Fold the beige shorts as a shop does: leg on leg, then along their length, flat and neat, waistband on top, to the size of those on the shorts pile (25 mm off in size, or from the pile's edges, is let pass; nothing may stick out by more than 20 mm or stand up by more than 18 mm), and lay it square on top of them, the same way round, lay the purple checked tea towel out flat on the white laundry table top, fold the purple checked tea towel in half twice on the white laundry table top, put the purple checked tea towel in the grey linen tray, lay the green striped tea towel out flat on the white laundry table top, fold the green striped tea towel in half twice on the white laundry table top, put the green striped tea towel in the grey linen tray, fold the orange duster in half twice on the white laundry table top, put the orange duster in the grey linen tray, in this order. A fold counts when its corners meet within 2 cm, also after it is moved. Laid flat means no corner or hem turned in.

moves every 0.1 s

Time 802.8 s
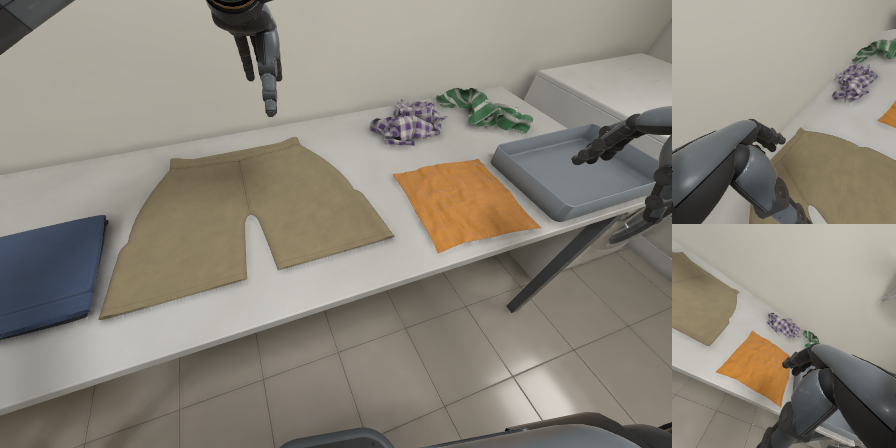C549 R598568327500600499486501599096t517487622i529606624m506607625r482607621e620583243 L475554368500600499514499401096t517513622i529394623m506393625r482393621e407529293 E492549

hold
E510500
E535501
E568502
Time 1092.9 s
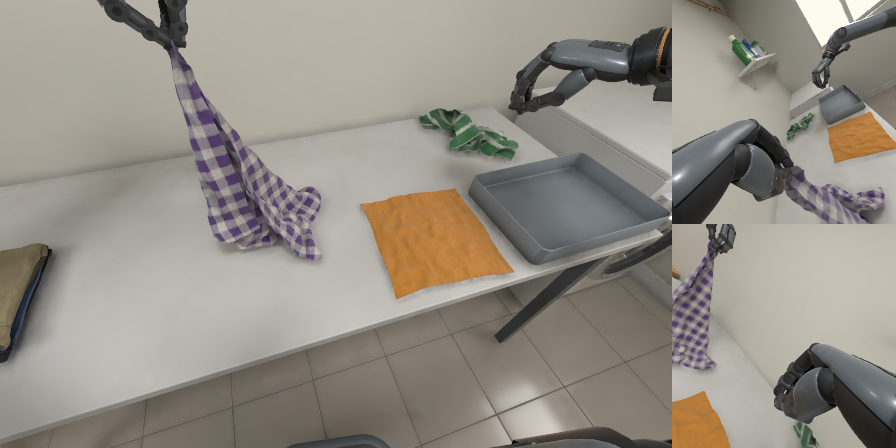C549 R580561371472591532440458568000t517542623i524554624m506553625r487552621e626554257 L448531356521597515422526442000t517455621i524443624m506443624r487447621e383520260 E493549

R500475500e500478501 L500475500e501479501
R500476500e500479501 L499477500e501479501
R500479500e500480500 L500479500e500480500
R500481500e500480500 L500481499e500480500
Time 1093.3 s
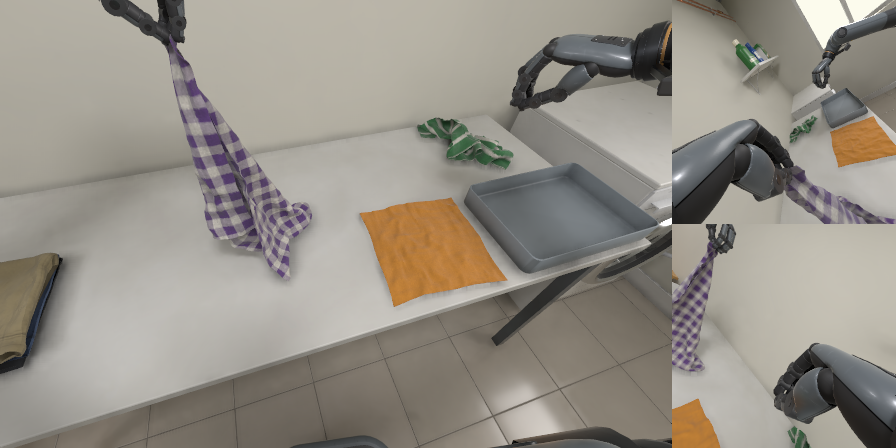C549 R580560371472591532440458568000t517542623i524554624m506553625r487552621e626553258 L448529356521597515422526442000t517455621i524443624m506443624r487447621e383519260 E493549

R500481499e500480500 L500480499e500480500
R500480499e500480500 L500479500e500480500
R500480500e500480500 L500480500e500480500
R500481500e500481500 L500482500e500481500
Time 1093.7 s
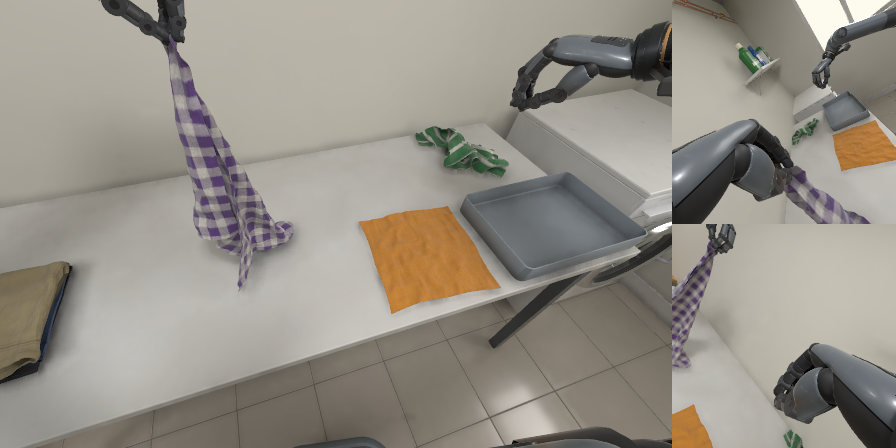C549 R580560371472591532440458568000t517542623i524554624m506553625r487552621e626553258 L448529356521597515422526442000t517455621i524443624m506443624r487447621e383519260 E493549

R500482500e500482500 L500482500e500482500
R500481500e500481500 L500481500e500481500
R500480500e500480500 L500480499e500481500
R500480499e500481500 L500480499e500481500
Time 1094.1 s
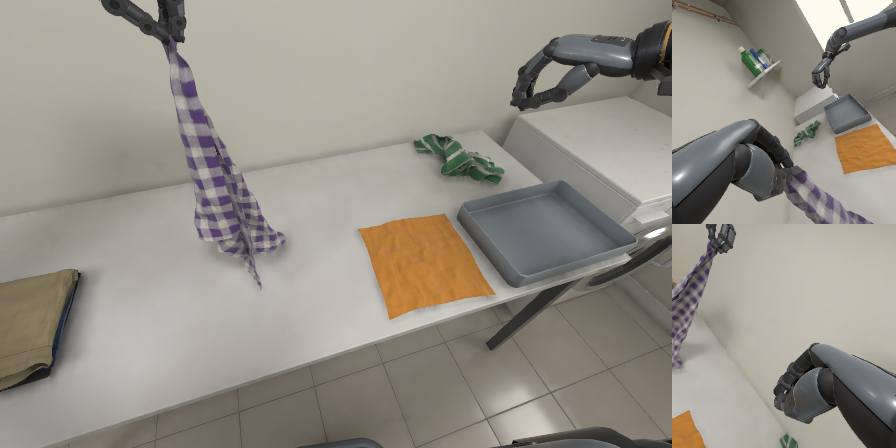C549 R580559371472591532440458568000t517542623i524554624m506553625r487552621e626553258 L448529356521597515422526442000t517455621i524443624m506443624r487447621e383519260 E493549

R500481499e500482500 L499481500e500481500
R500482500e500481500 L500482500e500481500
R500482500e500481500 L500482500e500481500
R500481500e500481500 L500481500e500481500
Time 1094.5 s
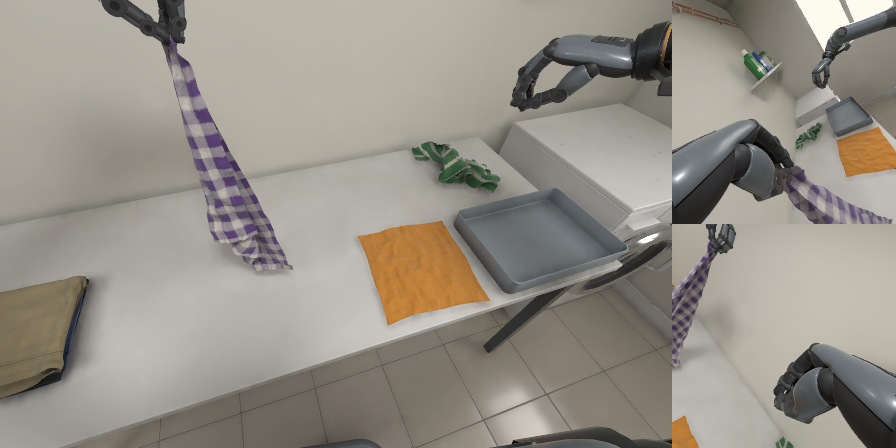C549 R580560371472591532440458568000t517542623i524554624m506553625r487552621e626553258 L448530356521597515422525442000t517455621i524443624m506443624r487447621e383519260 E493549

R500480500e500481500 L500480500e500481500
R500480500e500481500 L500480499e500481500
R500482500e500481500 L500481499e500481500
R500482499e500481500 L500481500e500481500
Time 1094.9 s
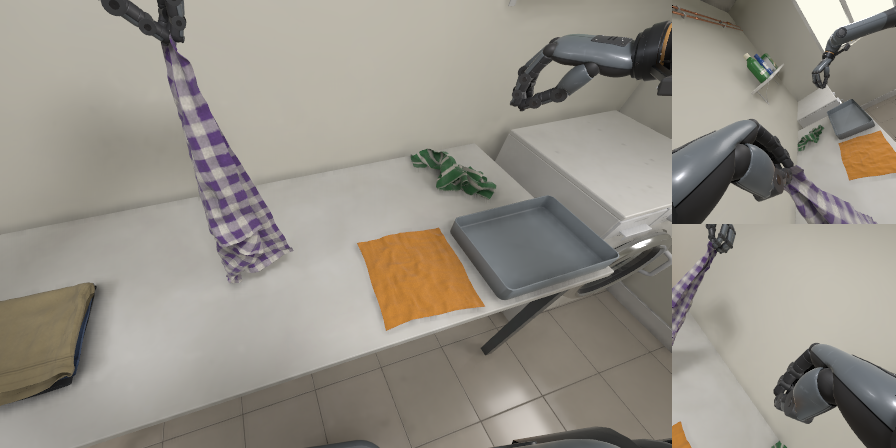C549 R580560371472591532440458568000t517542623i524554624m506553625r487552621e626553258 L448529356521597515422525442000t517455621i524443624m506443624r487447621e383519260 E493549

R500482499e500482500 L500482500e500481500
R500481500e500481500 L500481500e500481500
R500480500e500481500 L500480500e500481500
R500482500e500482500 L500483500e499481500
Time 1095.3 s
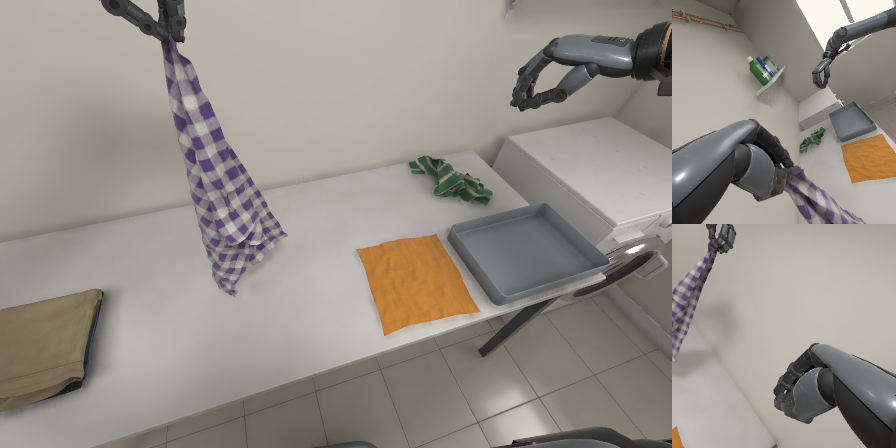C549 R580560371472591532440458568000t517542623i524554624m506553625r487552621e626553258 L448529356521597515422526442000t517455621i524443624m506443624r487447621e383519260 E493549

R499487500e500483499 L500488499e498482498
R500493500e500489499 L499492499e499488498
R500497500 L499496500
R500499500
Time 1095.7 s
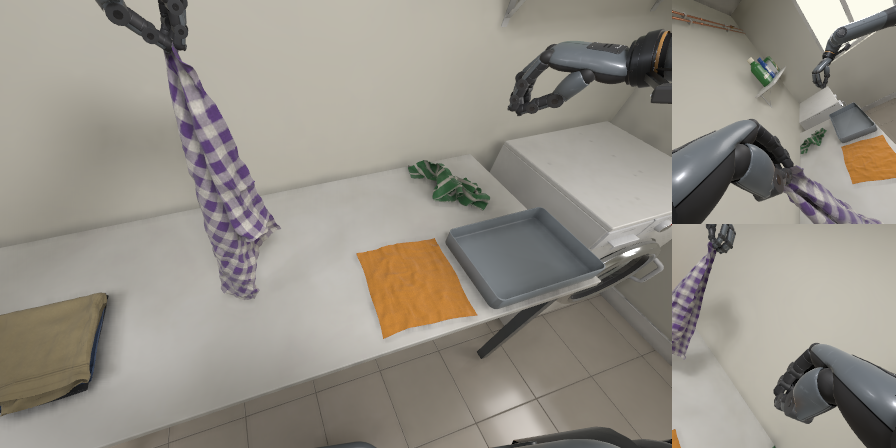C549 R580561371472591532440458568000t517542623i524554624m506553625r487552621e626553257 L448531356521597515423525442000t517455621i524443624m506443624r487447621e383519260 E493549

hold
hold
hold
hold
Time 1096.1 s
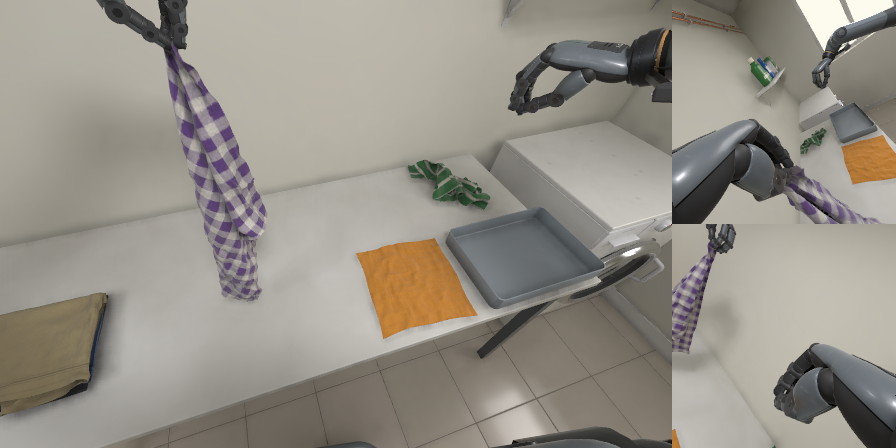C549 R580561371472591532440458568000t517542623i524554624m506553625r487552621e626553257 L448531356521597515422525442000t517455621i524443624m506443624r487447621e383519259 E493549

hold
hold
hold
hold
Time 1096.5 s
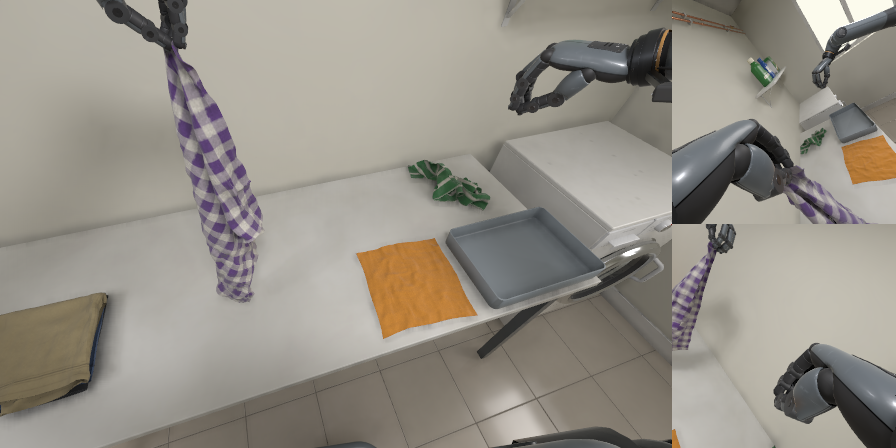C549 R580561371472591532440458568000t517542623i524554624m506553625r487552621e626553257 L448531356521597515422526442000t517455621i524443624m506443624r487447621e383519259 E493549

hold
hold
hold
hold
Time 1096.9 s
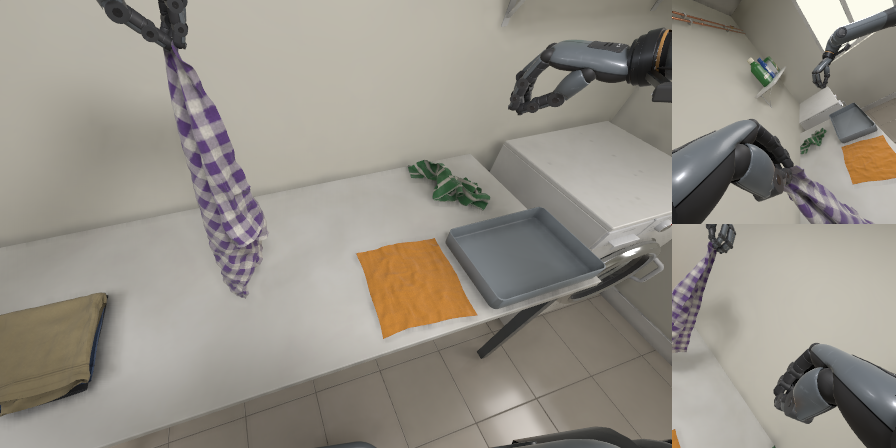C549 R580561371472591532440458568000t517542623i524554624m506553625r487552621e626553257 L448531356521597515422526442000t517455621i524443624m506443624r487447621e383519260 E493549

hold
hold
hold
hold
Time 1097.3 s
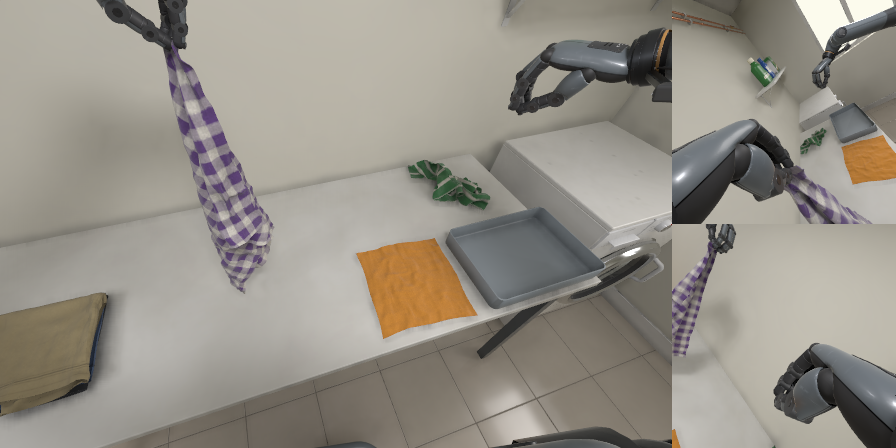C549 R580561371472591532440458568000t517542623i524554624m506553625r487552621e626553257 L448531356521597515422526442000t517455621i524443624m506443624r487447621e383519259 E493549

R494506500501498501500
R488514501501496502500t501500500i500499500m500501500r500501500
R482522502502494502500t500496501i500503500m500504500r500505500
R477528503502493503500t500495501
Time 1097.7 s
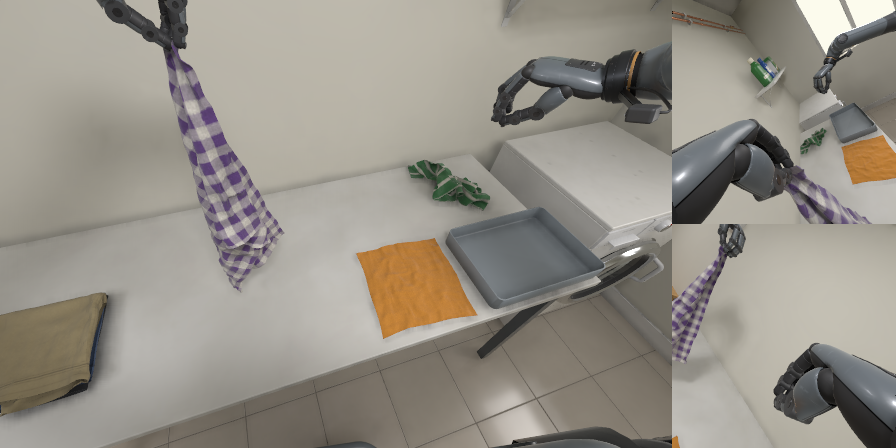C549 R574569372468589532436455562000t517540623i524555624m506555624r487554621e625556259 L448531356521597515422526442000t517455621i524443624m506443624r487447621e383519260 E493549

R474531503502492503500t500490501i501509501m500508500r499507500
R474531502503492503500t500496500i500503500m500502500r500503500
R475531502503492504500t500493500i501507500m500506500r499507500e494523509
R475531503503492504500t500498500i500501500m500502500r500503500
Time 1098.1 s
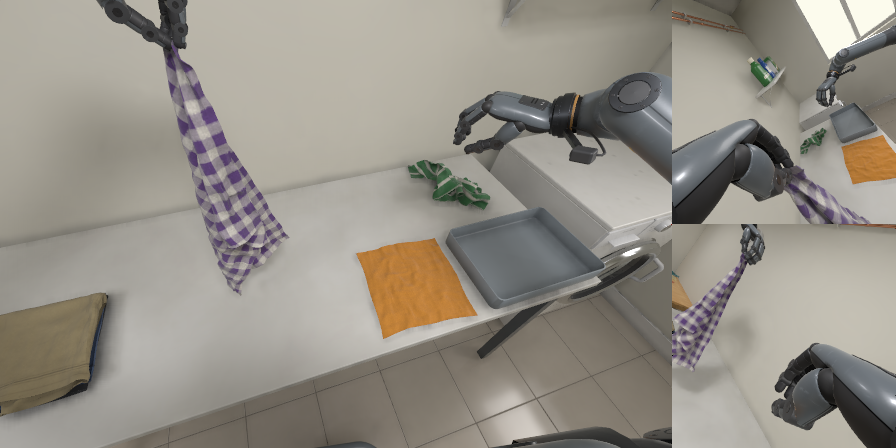C549 R562582373459586530432449552011t517533624i525561625m506561624r486561621e623566263 L448531356520597515422526442000t517455621i524443624m506443624r487447621e383519260 E493549

R474530503503492503500t500493500i501507500m500507500r499508500
R474530503502492503500t500498500i500502500m500502500r500502500
R475530503502491504500t500493500i501507500m500507500r499507500 L500500500
R474530503503491504500t500498500i500502500m500502500r500502500
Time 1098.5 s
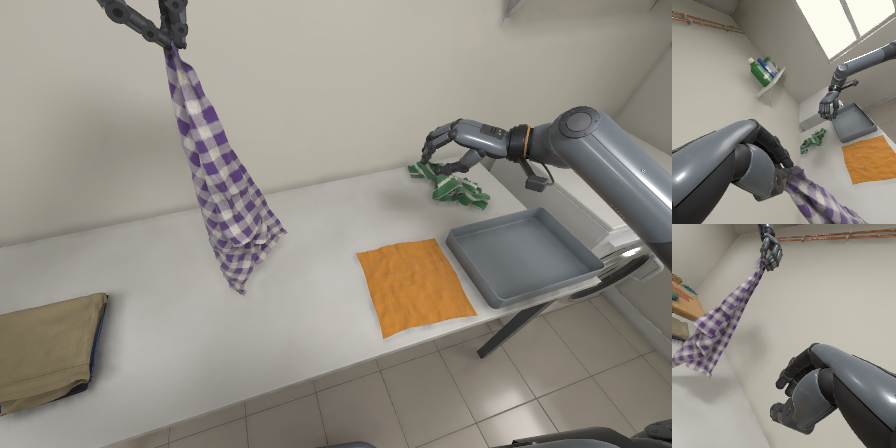C549 R550596374451582528428443541022t517528624i525566625m506566624r486566621e618578269 L448531356520597515422526442000t517455621i524443624m506443624r487447621e383519259 E493549

R474530503503493504500t500493500i501506500m500507500r499507500
R475530503502493504500t500498500i500501500m500501500r500501500
R475530503501493505500t500493500i501506500m500507500r499506500e480522513
R474530504501493506500t500498500i500502500m500501500r500501500e479520513
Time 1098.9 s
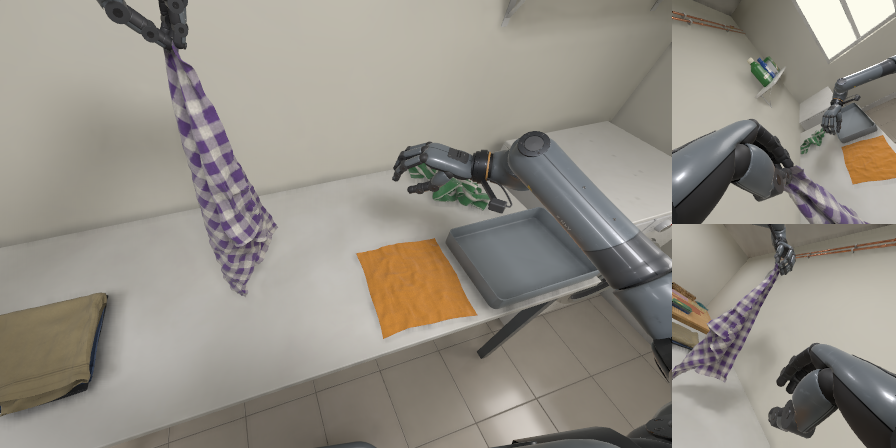C549 R538609376442578524429437531032t517523624i526571625m506571624r485571621e609590274 L448531356520597515423526442000t517455621i524443624m506443624r487447621e383519260 E493549

R474530504502493505500t500493500i501507500m500507500r499507500
R473530504502493505500t500498500i500502500m500501500r500502500
R473530504502493505500t500493500i501506500m500507500r499507500
R473530503502493505500t500498500i500501500m500501500r500501500
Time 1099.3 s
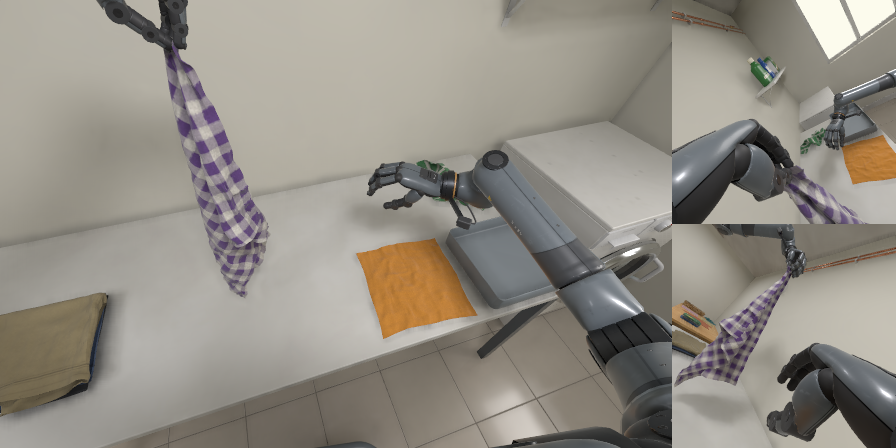C549 R525622377433572519431431521042t517517624i526576625m506576625r485577621e598599280 L448531356520597515423525442000t517455621i524443624m506443624r487447621e383519259 E493549

R474529504502493505500t500494500i501506500m500506500r499506500
R474530504502493505500t500499500i500501500m500501500r500501500
R475527503501494505500t500494500i501506500m500506500r499506500
R479523503501494504500t500498500i500501500m500501500r500501500
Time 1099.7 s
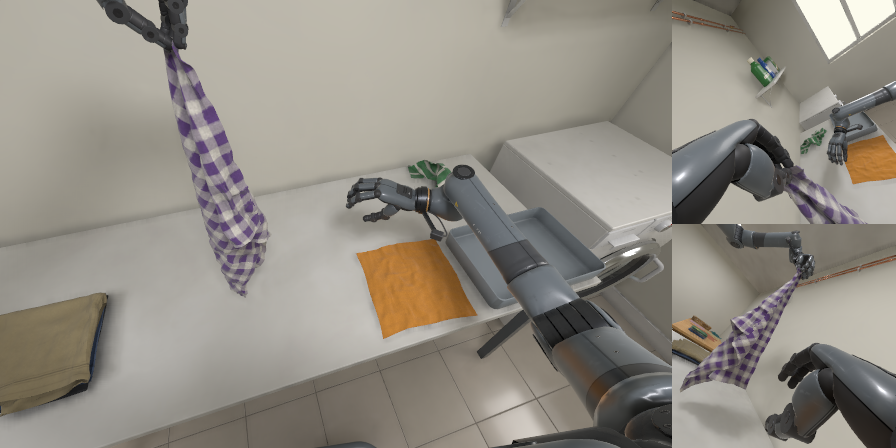C549 R514635378426566513435425512050t517513624i527580625m506580625r484581621e584603287 L448531356520597515423526442000t517455621i524443624m506443624r487447621e383519259 E493549

R484517502501496503500t500495500i500504500m500504500r500504500
R490510501501498501500
R495505500500499500500t500498500
R499501500500499500500
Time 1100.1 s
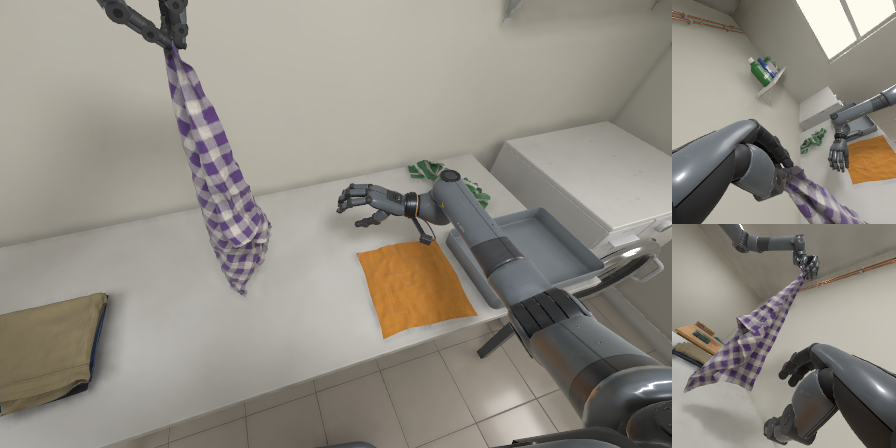C549 R510639379424564511436423509056t516510624i527583625m506583625r484583621e577603292 L448531356521597515423526442000t517455621i524443624m506443624r487447621e383519259 E493549

Ri500501500
hold
R500500500
hold
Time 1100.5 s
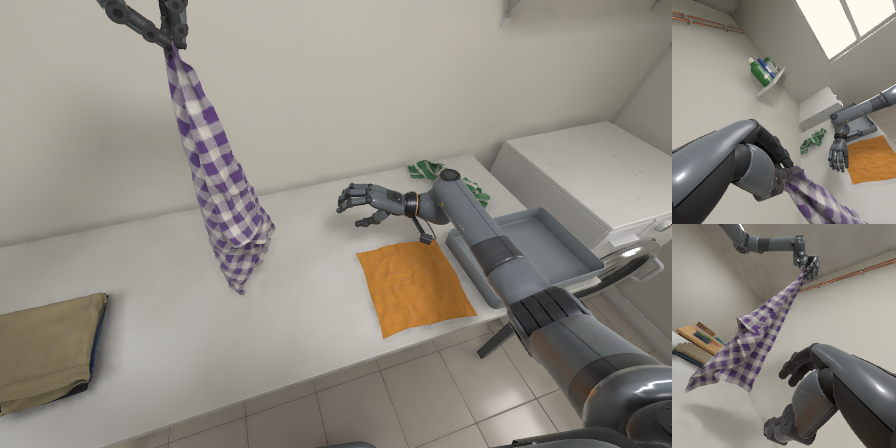C549 R510639379424564511436423509057t516510624i527583625m506583625r484583621e577603292 L448531356521597515423526442000t517455621i524443624m506443624r487447621e383519259 E493549

hold
hold
hold
hold
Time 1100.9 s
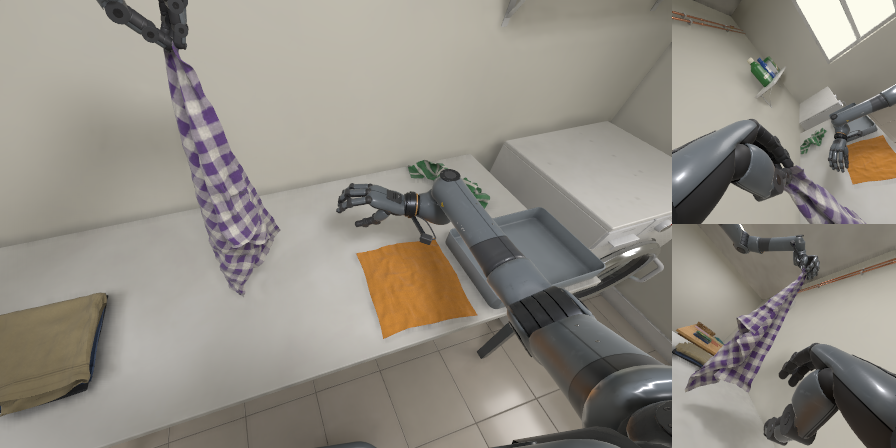C549 R510639379424564511436423509057t516510624i527583625m506583625r484583621e577603292 L448531356521597515422526442000t517455621i524443624m506443624r487447621e383519260 E493549

hold
hold
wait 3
R500499499498501500500 L501499499500501500500
R499498499495502499500m500501500r500501500 L502499498500502500500
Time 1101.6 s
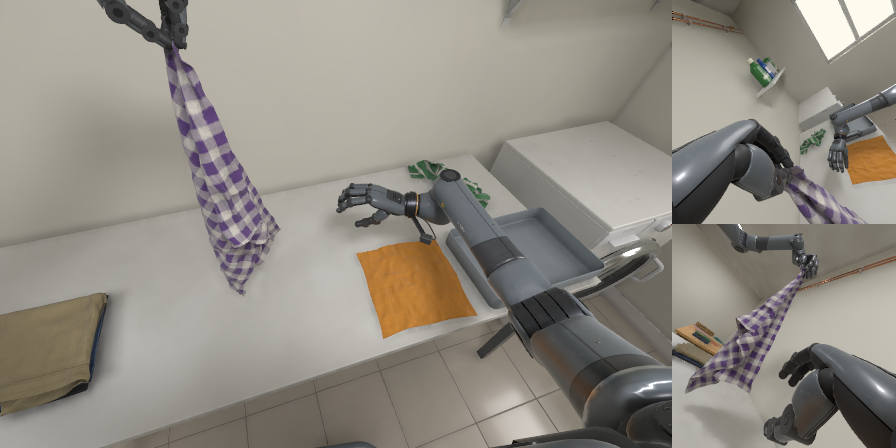C549 R510639379424565510436424511057t516510624i527583625m506583625r484583621e577603292 L449531355521597515422526443000t517455621i524443624m506443624r487447621e383519260 E493549

R498496498492503497500e510498496 L503499496500503500500
R498495497490504497500e513498496 L504499495500504500500
R498495497489504497500 L504499495500504500500
R498495497489504497500t500499500i500501500 L504499495500504500500
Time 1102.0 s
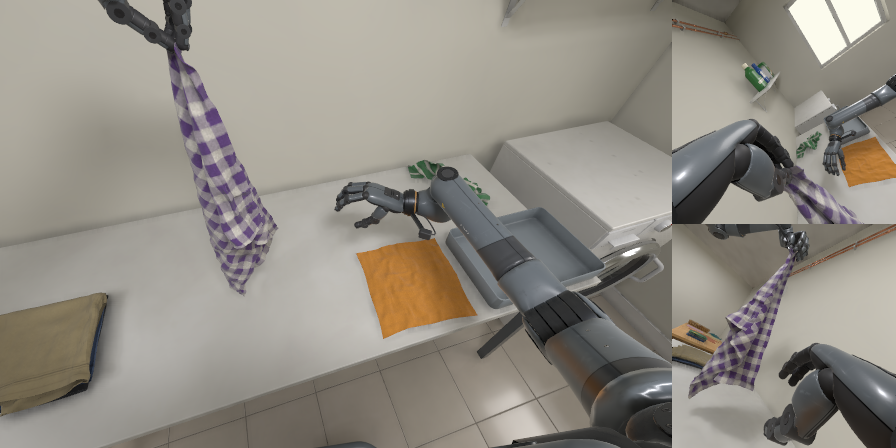C549 R509637378428569504434430526057t516510624i527583625m506584625r484584621e582602290 L450531354521597514419526448000t517455621i524443624m506443624r487447621e383519260 E493549

R498494498489504496500 L504498495500504500500
R497496498489504496500 L504499495500504500500
R497495498490504497500 L504499495500504500500
R498495498490504497500m500501500r500501500 L504499495500504500500
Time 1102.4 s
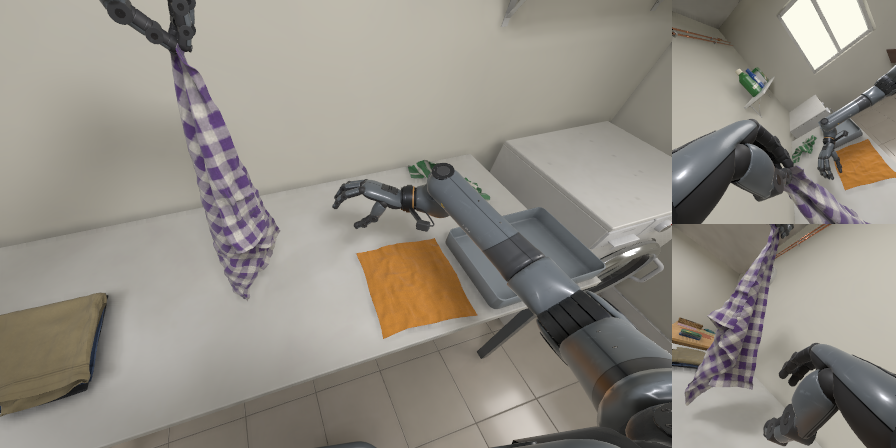C549 R508635377432573497432438540058t516509624i527584625m506584625r484584621e586601289 L452531352522597513416526452000t517455621i524443624m506443624r487447621e383519260 E493549

R498495497489504497500 L504499495500504500500
R498495498489504497500 L505499495500504500500
R498495498489503497500 L505498496500505500500
R498495498490503497500t500499500i500501500 L504499496500505500500
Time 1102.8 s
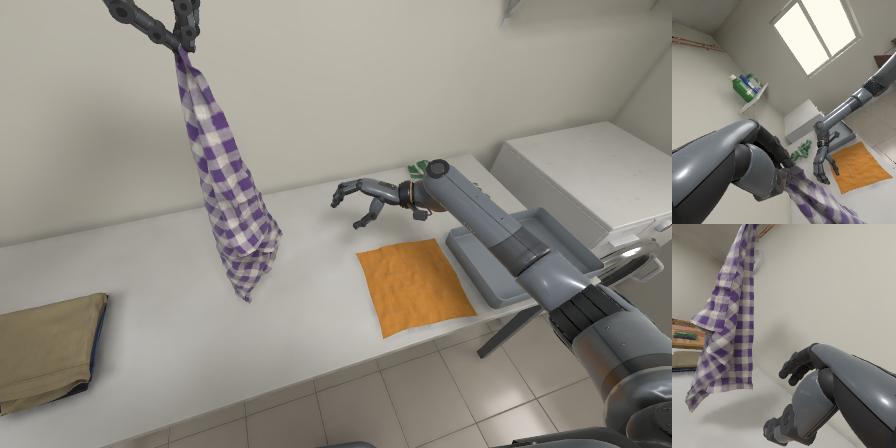C549 R507633376435575487432451555059t516509624i527584625m506585625r484585621e589598290 L454530349523597511413526459000t517455621i524443624m506443624r487447621e383519261 E493549

R498495498490504496500 L504499495500504500500
R498495497489504496500 L504499495500504500500
R498495497489504497500 L504499495500504500500
R498495498490504497500m500501500r500501500 L504499495500504500500
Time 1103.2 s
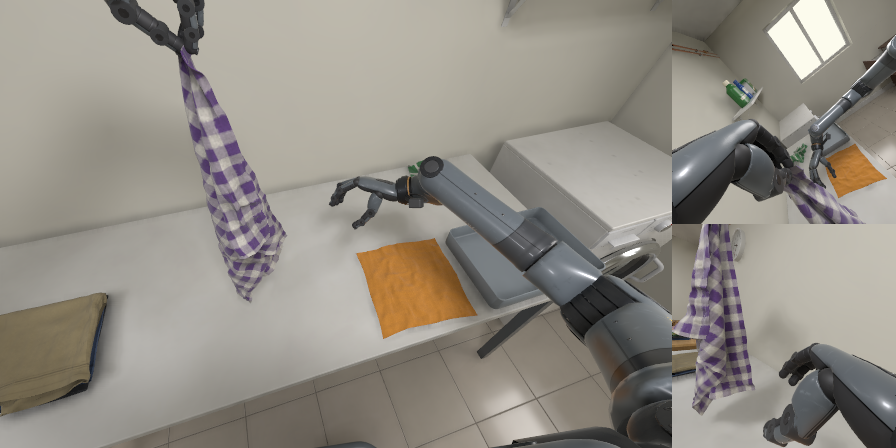C549 R506631374438576480433463565060t516509624i527585625m506585625r484585621e592594291 L455530348524597510411526464000t517455621i524443624m506443624r487447621e384519262 E493549

R497496498490504496500e505488506 L505498495500504500500
R498496498489504496500e505487507 L505498495500504500500
R498495498489504497500 L504499496500504500500
R498495498489504497500t501499500i500501500 L504499496500504500500
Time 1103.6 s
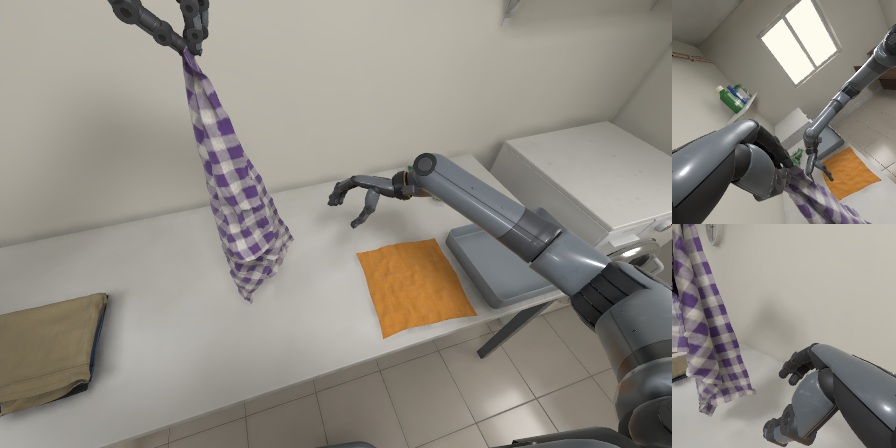C549 R505629373441575470436480575060t516509624i527585625m506585624r484586621e594589293 L458529345524597509408526470000t517455621i524443624m506443624r487447621e384519263 E493549

R498495498489504497500 L504499495500504500500
R498496498490504497500 L504499495500504500500
R498496498491503497500 L504499496500504500500
R498497498492503497500 L503499496500503500500
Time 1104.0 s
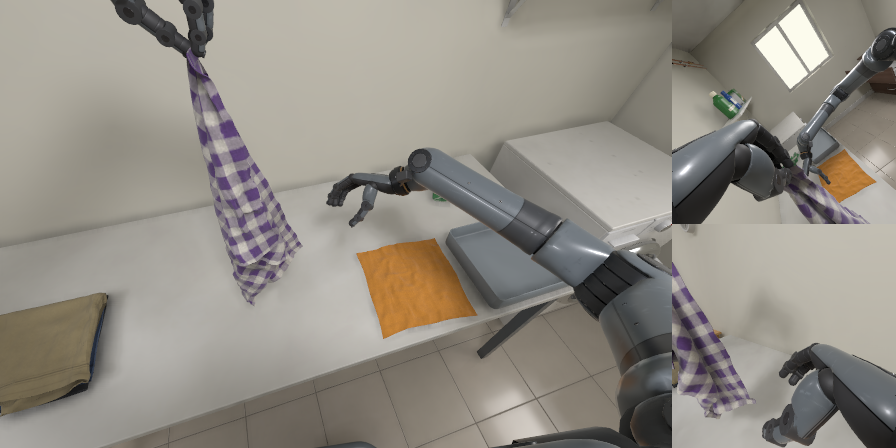C549 R505627372442572462440495580061t517508624i527586625m506585624r484586621e595586296 L459529343525597507407526475000t517455621i524443624m506443624r487447621e384519264 E493549

R499498499494502498500 L502499497500503500500
R500498499496501499500 L502499498
R500499499497501499500
hold
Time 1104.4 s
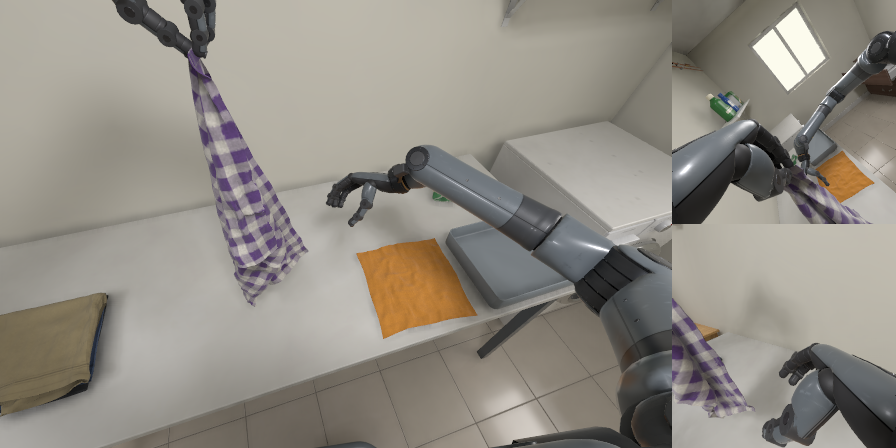C549 R504627371443571458442501581061t517508624i527586625m506585624r484586621e595584297 L460529343525597507406526477000t517455621i524443624m506443624r487447621e385519264 E493549

hold
hold
hold
hold
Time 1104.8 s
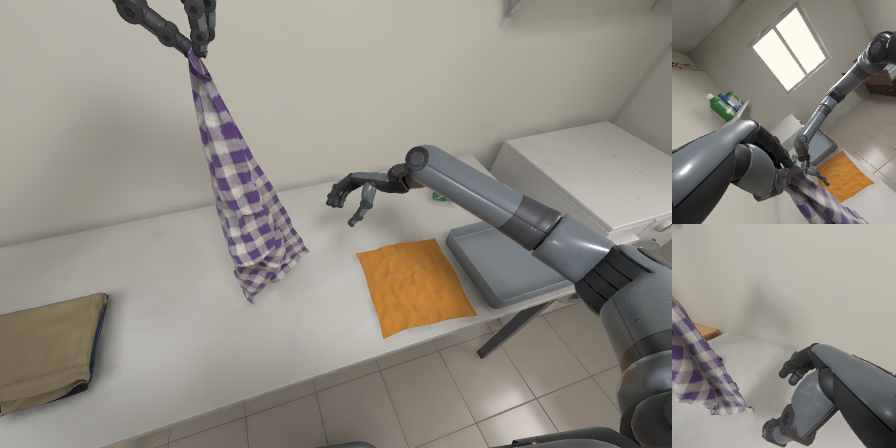C549 R504627371443571459442501581061t517508624i527586625m506585624r484586621e595584297 L460529343525597507406526477000t517455621i524443624m506443624r487447621e385519264 E493549

hold
hold
hold
hold
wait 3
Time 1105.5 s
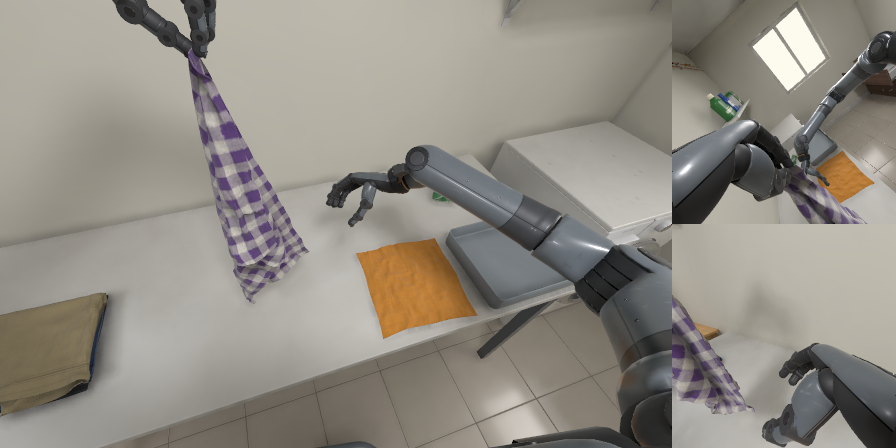C549 R504627371443571459442501581061t517508624i527586625m506585624r484586621e595584297 L460529343525597507406526477000t517455621i524443624m506443624r487447621e385519264 E493549

hold
hold
hold
hold
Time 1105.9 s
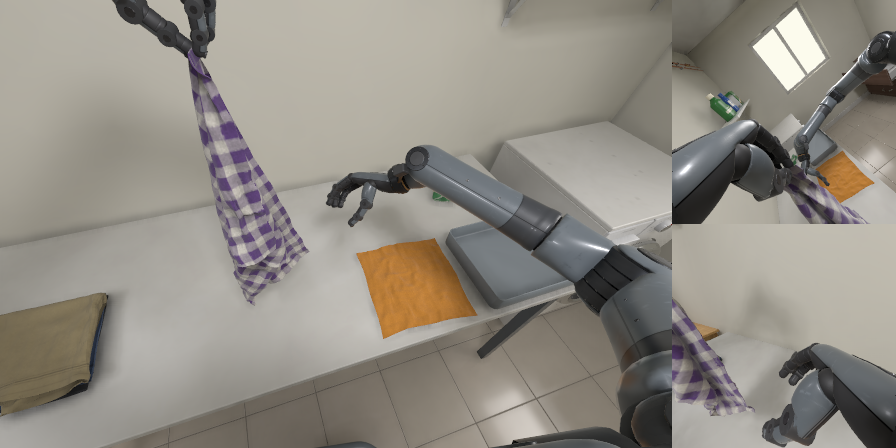C549 R504627371443571459442501581061t517508624i527586625m506585624r484586621e595584297 L460529343525597507406526477000t517455621i524443624m506443624r487447621e385519264 E493549

hold
hold
hold
hold
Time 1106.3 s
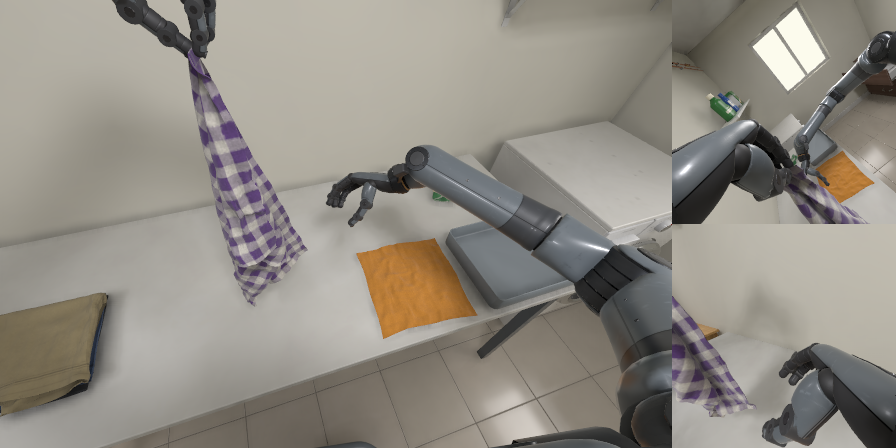C549 R504627371443571459442501581061t517508624i527586625m506585624r484586621e595584297 L460529343525597507406526477000t517455621i524443624m506443624r487447621e385519264 E493549

hold
hold
hold
hold
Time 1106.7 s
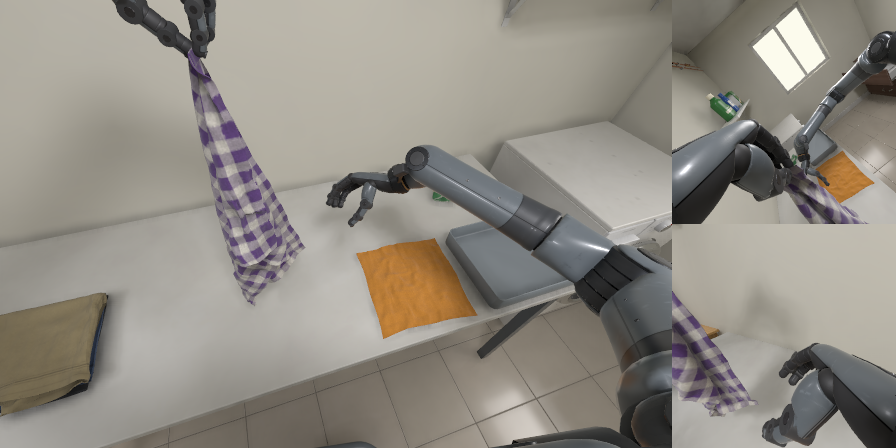C549 R504627371443571459442501581061t517508624i527586625m506585624r484586621e595584297 L460529343525597507406526477000t517455621i524443624m506443624r487447621e385519264 E493549

hold
hold
R499500500
R494500499500499500500
R489502498500497500500t500501500i500498500m500499500r500499500
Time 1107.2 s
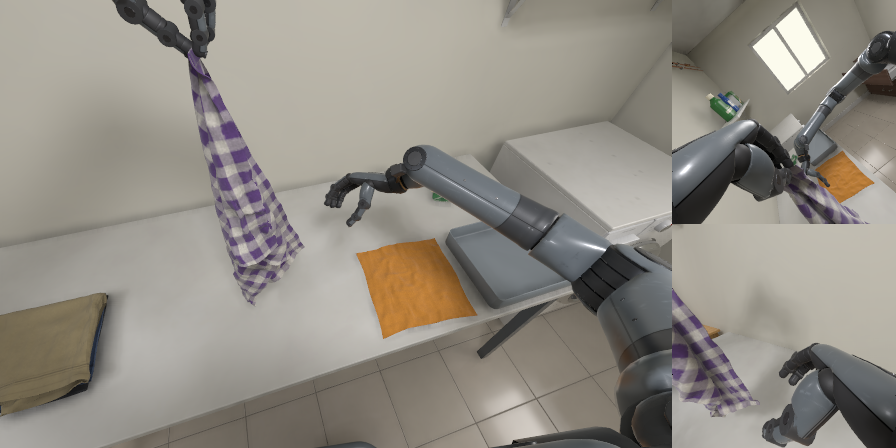C549 R502627371443571458441501581061t517508624i527586625m506585624r484586621e594585297 L460529343525597507406526477000t517455621i524443624m506443624r487447621e384519264 E493549

R483504498501496500500t500504500
R477506497501496501500t500502500m500498500r500498500
R477508496500495501500t500503500i500499500m500499500r500498500
R478508495500495500500t500507500i500496500m500497500r500497500
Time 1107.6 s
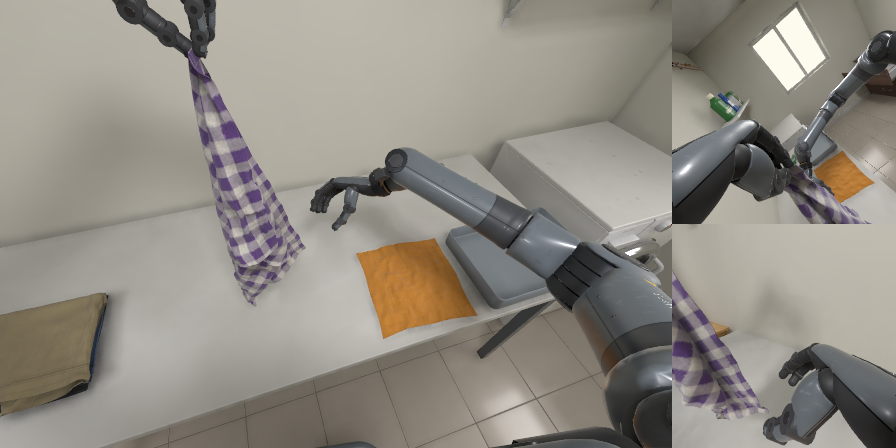C549 R493630370446571454435500576057t517511624i527584625m506584625r484584621e588587300 L460529343525597507406526477000t517455621i524443624m506443624r487447621e385519264 E493549

R479509495500495500500t500501500i500499500m500499500
R481510495500495500500t500505500i500496500m500498500r500497500
R481510495500495500500t500499500i500498500m500498500e485501507
R482511495500496500500t500503500m500499500r500498500
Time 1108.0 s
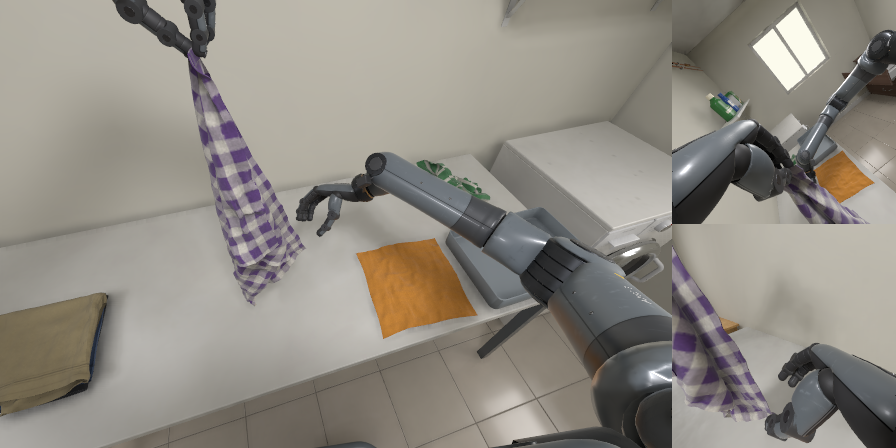C549 R485634367450571450429500571050t517514624i527580625m506582625r484581621e580588303 L460529343525597507406526477000t517455621i524443624m506443624r487447621e385519264 E493549

R484512495501497500500t500507499i500496499m500497499
R485513493t499500500i500499500m500499500r500499500
R487514490t500503500i500497500m500498500r500499500
R489515488t500497500i500501500r500499500
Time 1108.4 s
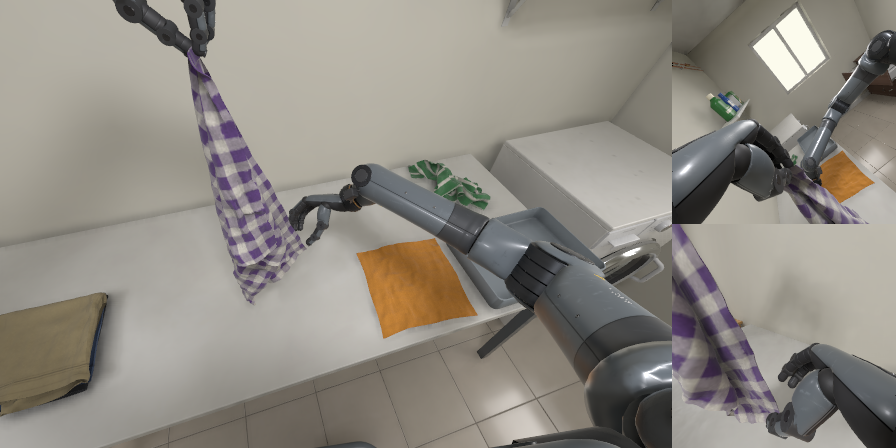C549 R479640364451571449428499569045t517517624i526578625m506580624r484580621e576591304 L460529343525597507406526477000t517455621i524443624m506443624r487447621e385519264 E493549

R491515488t500498500
R493514489i500501500m500499500
R495511491
R497507494
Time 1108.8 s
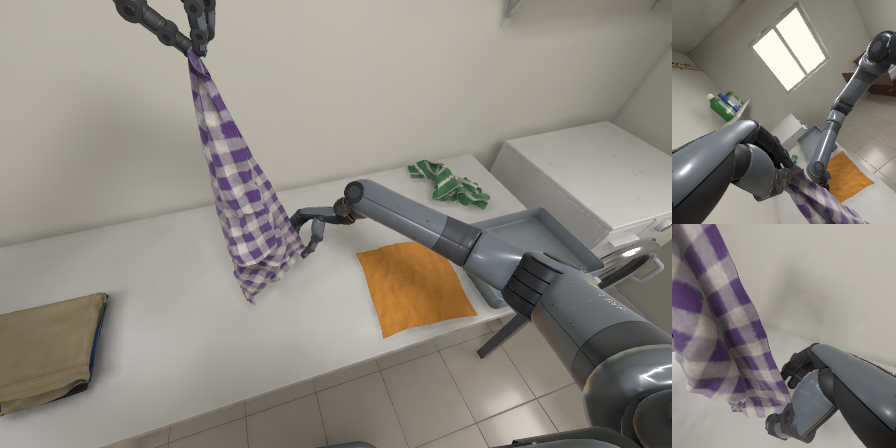C549 R476645360451571450428499569047t517515624i526579625m506579624r485579621e575594302 L460529343525597507406526477000t517455621i524443624m506443624r487447621e385519264 E493549

R499504497
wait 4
Rt500501500
Rt500502500i500499500r500498500
Rt500507500i500497500m500498500r501494500
Rt500505500i500495500m500495500r500495500
